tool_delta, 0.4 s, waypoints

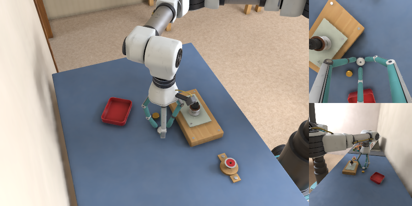R 26 741 559, 0 100 0, -86 0 -52, 33, tips 0 -22 199, 19 12 199, -20 11 199. Camera 759, 0 75 67, 100 0 0

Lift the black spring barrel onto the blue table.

R503473416500500500501t500499501i500500501m501501500
